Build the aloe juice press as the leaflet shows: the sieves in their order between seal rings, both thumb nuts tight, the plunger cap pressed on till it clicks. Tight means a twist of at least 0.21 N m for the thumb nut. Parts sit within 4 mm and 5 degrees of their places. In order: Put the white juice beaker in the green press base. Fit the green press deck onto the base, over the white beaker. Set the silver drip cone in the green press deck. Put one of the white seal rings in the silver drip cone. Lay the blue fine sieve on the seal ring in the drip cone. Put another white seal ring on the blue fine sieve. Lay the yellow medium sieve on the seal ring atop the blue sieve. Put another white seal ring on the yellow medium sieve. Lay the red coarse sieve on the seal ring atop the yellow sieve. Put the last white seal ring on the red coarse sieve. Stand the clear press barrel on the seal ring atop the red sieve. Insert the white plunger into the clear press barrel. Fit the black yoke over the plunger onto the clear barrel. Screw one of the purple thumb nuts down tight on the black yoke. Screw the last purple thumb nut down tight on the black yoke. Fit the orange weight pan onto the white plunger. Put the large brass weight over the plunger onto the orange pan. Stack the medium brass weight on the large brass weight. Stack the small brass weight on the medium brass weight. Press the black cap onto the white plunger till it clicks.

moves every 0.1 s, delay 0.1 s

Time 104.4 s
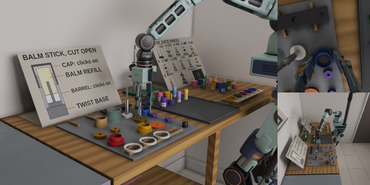C515 R510602564500600500561500579055e577478581

R500499500500500500493
R500492500500500500504
R500485500
R500480500
R500478500
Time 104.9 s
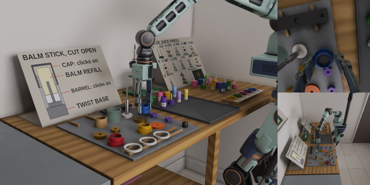C515 R510598564500600500561500579055e578476581

R501482500
R500488500
R500495500
hold
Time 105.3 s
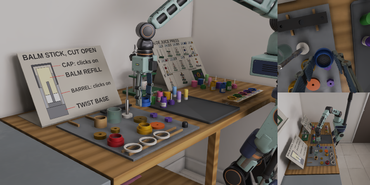C515 R510591564500600500561500579055e580471582

hold
R500489504500499500500
R500476510500497500500
R500465521500495500500
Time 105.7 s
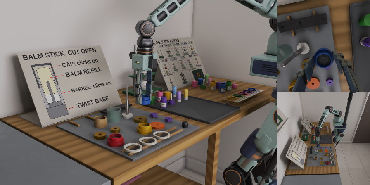C515 R510588565500600500560500580055e581470582

R500461531500493500500
R500461536500491499500
R500462540500490499500
R500465541500490500500
